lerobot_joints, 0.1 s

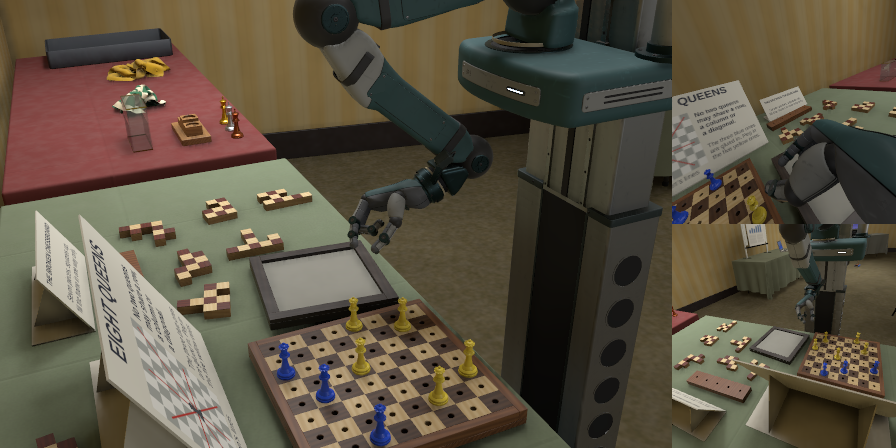R joints 6 89 141 -111 66, 359 6 151, 63 49 -60, 60 -80 -1, 13, tips 16 27 125, 15 67 125, 6 43 74. Torso joints 820. Base. Camera 772 936 686, -32 -84 -44, -93 38 -3
{"j1.pos": 5.9, "j2.pos": 88.9, "j3.pos": 141.0, "j4.pos": -110.9, "j5.pos": 66.0, "grip.pos": 13, "thumb_x.pos": 15.6, "thumb_y.pos": 27.0, "thumb_z.pos": 124.6, "index_x.pos": 15.3, "index_y.pos": 66.9, "index_z.pos": 125.3, "middle_x.pos": 6.4, "middle_y.pos": 43.0, "middle_z.pos": 73.9, "t1.pos": 820.3, "forward.pos": 0.0, "left.pos": 0.0, "turn_left.pos": 0.0}

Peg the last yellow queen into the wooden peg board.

{"j1.pos": 6.4, "j2.pos": 88.8, "j3.pos": 141.6, "j4.pos": -111.4, "j5.pos": 65.9, "grip.pos": 14, "thumb_x.pos": 15.5, "thumb_y.pos": 26.8, "thumb_z.pos": 124.3, "index_x.pos": 15.1, "index_y.pos": 66.6, "index_z.pos": 125.3, "middle_x.pos": 6.3, "middle_y.pos": 43.3, "middle_z.pos": 73.3, "t1.pos": 820.3, "forward.pos": 0.0, "left.pos": 0.0, "turn_left.pos": 0.0}
